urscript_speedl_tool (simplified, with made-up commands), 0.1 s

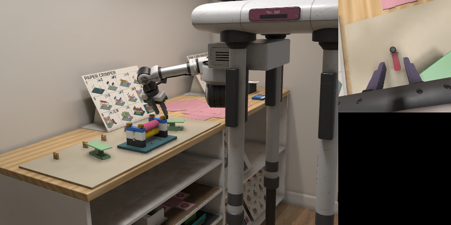R -57 444 1854, 29 87 41, 82 0 -58, 40. Base. Camera 1381, -1 23 97, 100 4 0

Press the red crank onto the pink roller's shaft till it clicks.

speedl(in_tool([0.000, 0.000, 0.000, 0.00, 0.00, 0.00]), a=5)
rq_move(162)
set_base([0.000, 0.000, 0.00])
